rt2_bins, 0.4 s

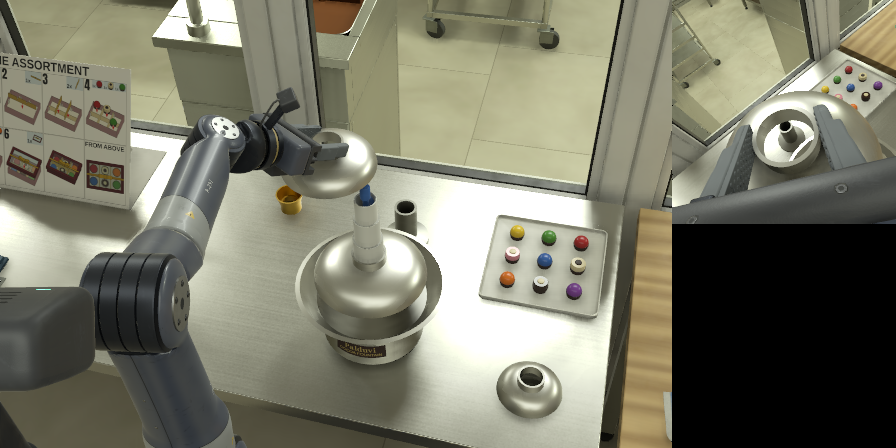R 379 -372 438, 21 -84 -51, -97 -24 0, 51. Base. Camera -531 40 1298, 63 -29 -72, -48 -87 -7

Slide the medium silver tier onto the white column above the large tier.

0 94 104 98 127 128 124 159 128 128 128
